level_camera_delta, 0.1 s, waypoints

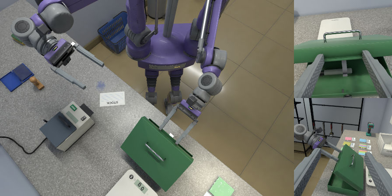R -172 491 304, 84 19 -51, -53 4 -85, 80. L 88 705 170, -60 46 -66, -74 0 67, 70. Camera 873, 0 91 42, 100 0 0

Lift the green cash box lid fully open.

R500500500 L470459467505500496490
